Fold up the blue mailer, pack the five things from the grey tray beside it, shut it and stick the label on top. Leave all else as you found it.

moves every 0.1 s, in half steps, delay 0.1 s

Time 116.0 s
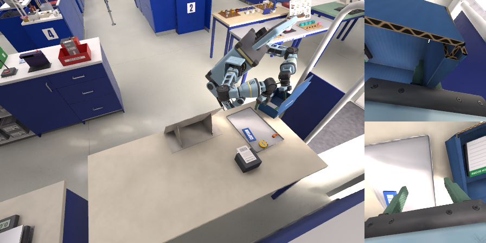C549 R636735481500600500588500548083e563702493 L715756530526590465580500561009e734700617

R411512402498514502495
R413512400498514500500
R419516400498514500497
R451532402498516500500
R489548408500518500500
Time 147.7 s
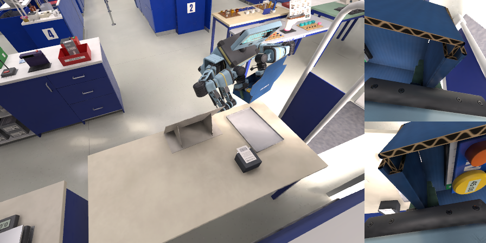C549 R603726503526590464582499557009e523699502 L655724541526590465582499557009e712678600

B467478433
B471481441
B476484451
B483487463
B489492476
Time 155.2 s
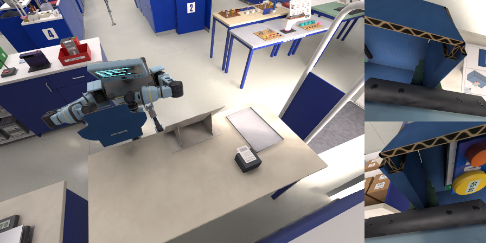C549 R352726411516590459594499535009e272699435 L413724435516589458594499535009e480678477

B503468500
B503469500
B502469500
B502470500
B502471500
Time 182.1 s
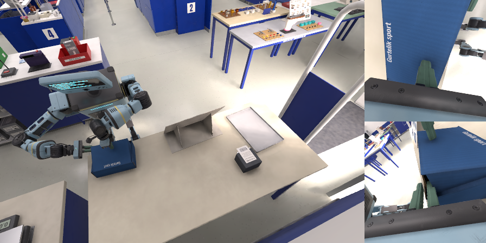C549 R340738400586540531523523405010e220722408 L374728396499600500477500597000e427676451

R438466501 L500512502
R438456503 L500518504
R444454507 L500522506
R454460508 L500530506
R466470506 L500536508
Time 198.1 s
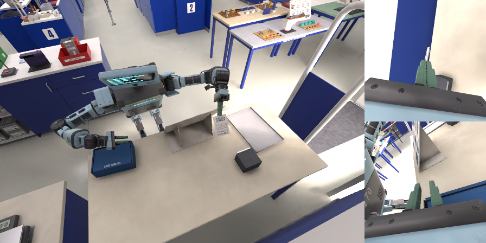C549 R395725408586540531524523406020e283712426 L540666406488554417486582556000e543681514

B484463480
B484463480
B485465481
B486467482
B487469483
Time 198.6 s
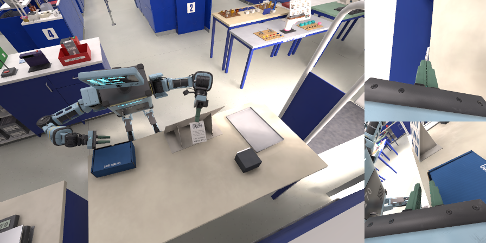C549 R364725409588540525517523404020e254712435 L509666396482555418491582557000e520681503

B488472484
B489475486
B490478488
B492482490
B494486492
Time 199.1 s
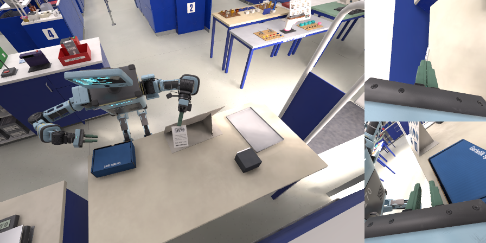C549 R343725411590540520512523403020e234712444 L487666390478555419494582557000e503681496

B496490495
B498493497
hold
hold
hold
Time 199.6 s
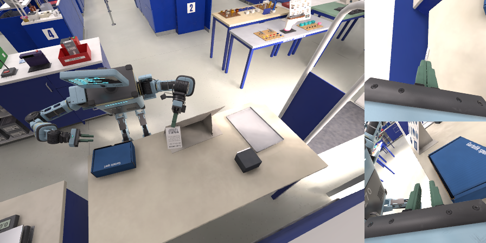C549 R337725411590540519510523403020e227712446 L480666388477555419495582557000e497681494

hold
hold
R500500500500500500480 L494500500
R500500500 L470508502
L440516503500498500500
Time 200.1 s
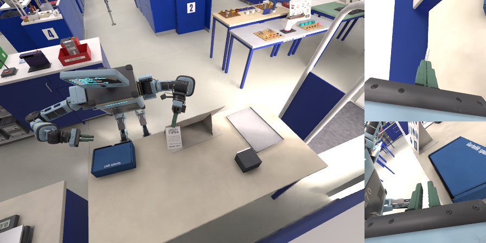C549 R338725411590540519510523403006e227712446 L480666388477554419494582557000e497681494

L410524503500496500500
R500500496498500502500 L390528504500496500500
R505502480491498511500 L380530504500496500500e491488486
R512504461479498523500 L378532506e487482481
R517506441470498534500 L380532506500496500500
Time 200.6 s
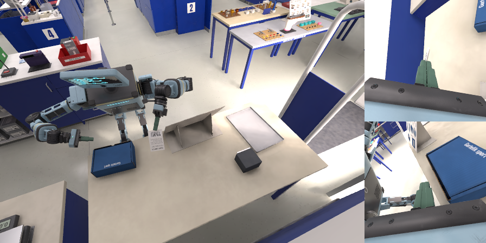C549 R338725408587546518510518402000e228712444 L452673389480555419493582557000e496681493

R518506427464498540500 L380532504
R516510425460498544500 L378532504500496502500
R514516431460498544500 L378532506e459474446
R513530443468498534500 L378532506500496500500e451470442
R510546457479498521500 L378532506498496500500e441470437
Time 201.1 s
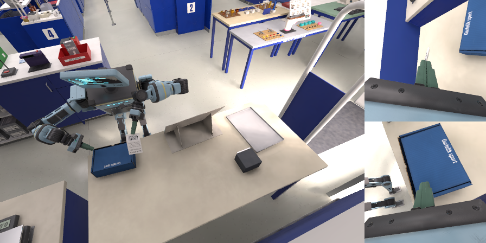C549 R343728390564577499512488401000e243712426 L420682389483555418490582557000e488675481

R505552474491500511500 L376532506e430474434
R501548490 L378530506500496500500e420474432
R500534498 L378532506500496500500e410478433
R500522500 L380534506500496502500e403482437
R500516500 L388548506500496502500e403494441
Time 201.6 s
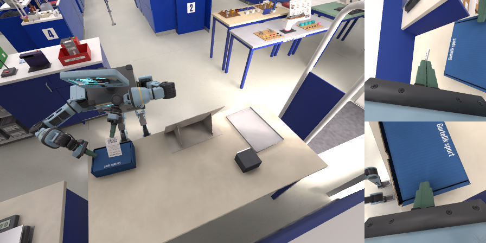C549 R344740385558581494513483402000e246715423 L386691390486555417488582556000e468667462

R500512502 L398562505500496500500e407508445
R500512502 L426582504e428524454
L454592500e454536464
L478578501
L492556500
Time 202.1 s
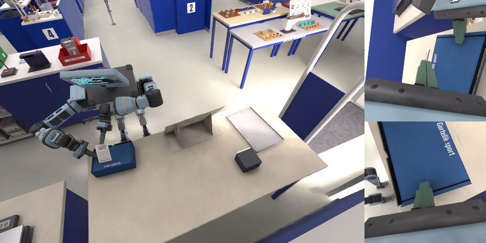C549 R344740385559580493512482402000e246715424 L366711390488555417487582556000e447671448

L500528500
L502510500
hold
hold
hold
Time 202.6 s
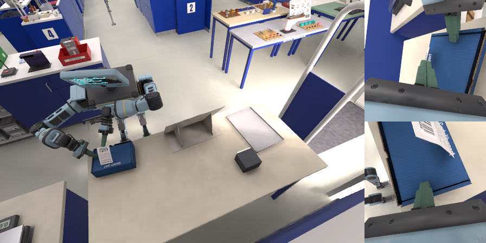C549 R344740385559580493512482402000e246715424 L365717391488555417487582556000e446675446

hold
L502500498
hold
hold
hold
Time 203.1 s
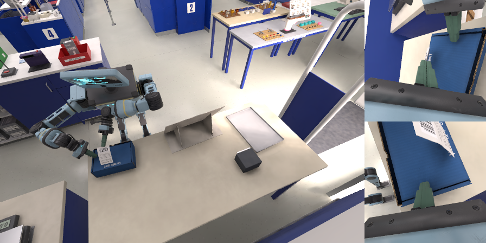C549 R344740385559580493512482402000e246715424 L366716390488555417487582556000e447675446

L504520498500496500500
L508540500500494500500
L505550510
L499548522
L495548526e489520491
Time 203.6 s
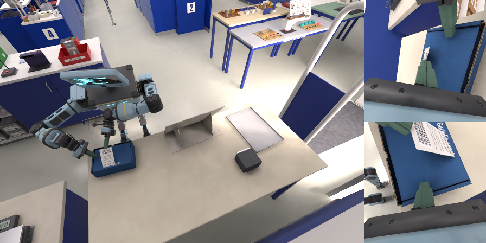C549 R344740385559580493512482402000e246715424 L367725392490555417485582555000e446679445

L495548522e487520491
L495548516e489522491
L497544512e494520492
L498526506
R500512502 L498510504500500502514
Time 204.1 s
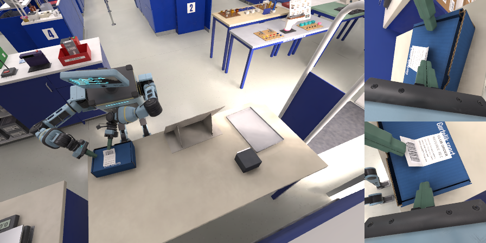C549 R344740385559580493512482402000e246716424 L365736396491554416486582555000e444684442

L500502502502500502512
L500500502
L500494500
L498490502
L495482518
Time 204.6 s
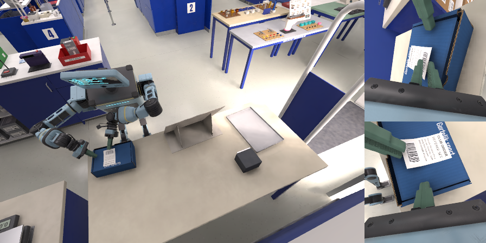C549 R344740385559580493512482402000e246716424 L365736397490554417485582555012e444685442

L493472528502500498500
L504464496506502492500
L516462453511506483500
L528478422517508477500
L534496412519508475500
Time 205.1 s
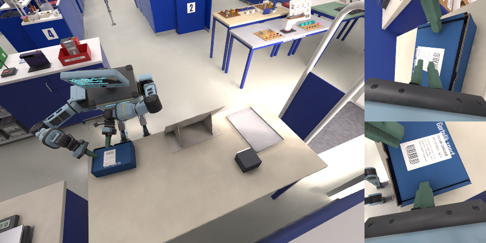C549 R344740385559580493512482402000e246716424 L367728394493560420494579561012e445679444

L537516410513506483500e504502500
L536530418506502494488
L527540441
L514546465
L505538486
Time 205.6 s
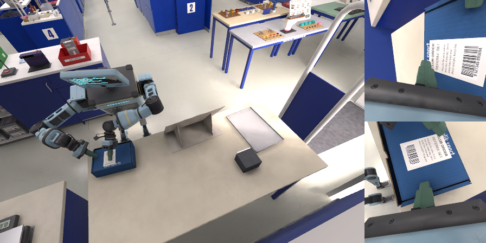C549 R344740385559580493512482402000e246715424 L376734374497567426503574567000e446681444

L502528496
L500516500
hold
hold
L495506522
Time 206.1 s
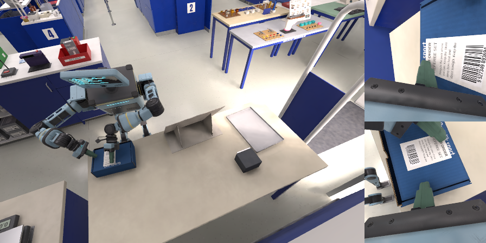C549 R344740385559580493512482402000e246715424 L376738373497567426503575567000e446685443

L488504545
L483506559502502500500
L483506563e496488502
L485506563
L485504563
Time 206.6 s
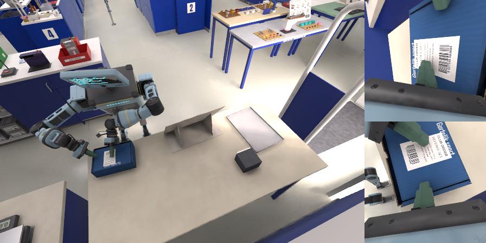C549 R344740386559580493513482402000e246715424 L373739386496566425504575566000e447683444

L485504561
L485502553
L485488517
L487474473
L490478432e486492499
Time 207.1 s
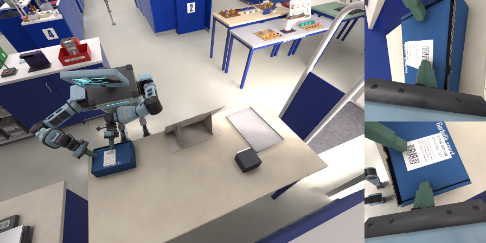C549 R344740386559580493513482402000e246715424 L369737396496567426504574567000e444682443

L491490410e484502495
L493498404
L493504412
L497518438
L496526468
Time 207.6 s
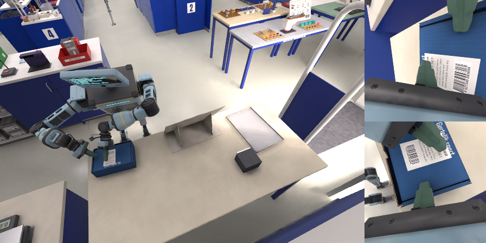C549 R344740386559580493513482402000e246715424 L367735374496567426503574567000e439683441

L494520506
L490508537
L485506557
L483506563e496488502
L481506565e494486502
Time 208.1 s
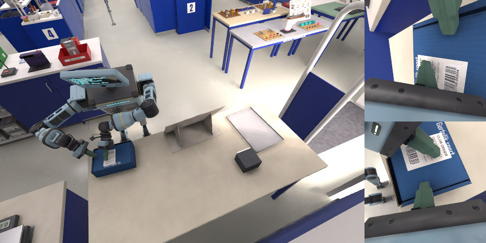C549 R344740386559580493513482402000e246715424 L365738380496567425503575566000e438685441

L483506565e488490501
L483504561
L485504555
L492504534
hold
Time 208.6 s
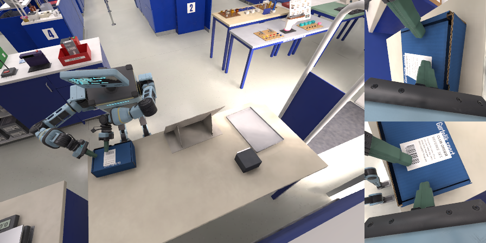C549 R344740386559580493513482402000e246715424 L360739395496567425504575566000e436683441

hold
hold
R496484504 L500474506
R489454511500500502540 L505444514500500500540
R471430522500500502540 L518426529500498500540
R452428531500500502540 L528428547500498500540
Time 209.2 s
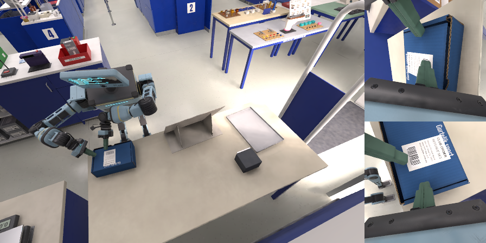C549 R343736386559581493513483402006e245714424 L360733397496567426504574567000e437679442

R438438537500500500540 L537438560500500500540e542450530
R430450542500498500540 L544448568500500500540
R430454540500498500540 L546454568500500500540
R434458537500500500540 L541458562502500500540
R450468531502500502532 L533468548502498500539
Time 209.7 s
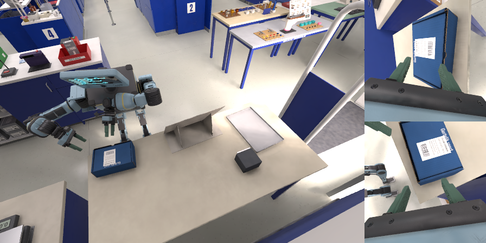C549 R327720396558581493513482402078e234707435 L370717414496566425503575566071e447668450

R465478520 L522478533
R482490509 L513490515
R494498502
hold
hold
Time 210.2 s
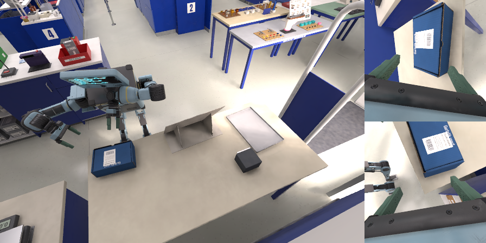C549 R318714401558581494513483402110e229704442 L375712422496567426503574567110e452664454

hold
hold
hold
L498500502
hold
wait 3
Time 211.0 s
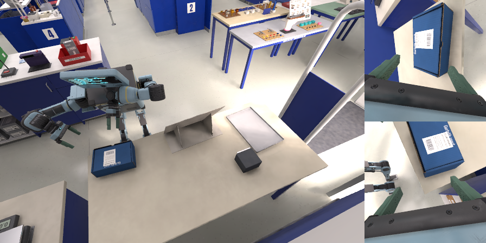C549 R318714401558581494513483402110e229704442 L375712422497567426503574567110e452664454

hold
hold
hold
hold
hold
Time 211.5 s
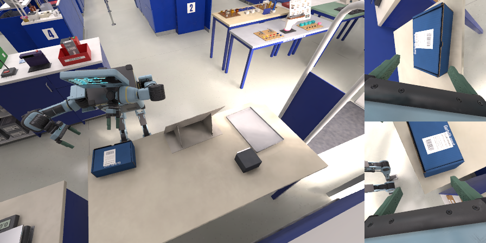C549 R318714401558581494513483402110e229704442 L375712422497567426503574567110e452664454

done
